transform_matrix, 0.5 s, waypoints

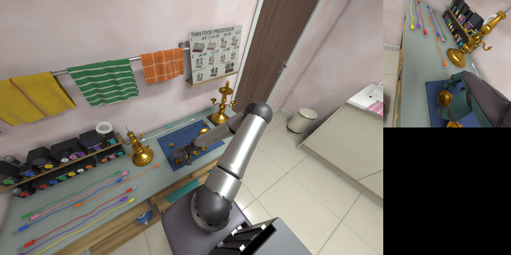R 416 -27 859, 1 2 -100, 65 76 2, 49, tips 15 15 125, 24 79 126, 6 79 126, -10 40 66, -21 39 60. Base. Camera 10 111 1655, 58 -35 -74, -52 -86 0
matrix: -0.762 0.648 0.013 0.416 0.648 0.762 0.021 -0.027 0.004 0.025 -1.000 0.859; gripper: 0.049; thumb: 0.015 0.015 0.125; index: 0.024 0.079 0.126; middle: 0.006 0.079 0.126; ring: -0.010 0.040 0.066; little: -0.021 0.039 0.060
base: 0.000 0.000 0.000

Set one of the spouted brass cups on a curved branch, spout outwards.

matrix: -0.762 0.648 0.013 0.415 0.648 0.762 0.022 -0.027 0.004 0.025 -1.000 0.860; gripper: 0.036; thumb: 0.015 0.016 0.125; index: 0.024 0.066 0.126; middle: 0.006 0.067 0.125; ring: -0.010 0.041 0.066
base: -0.001 0.000 0.000
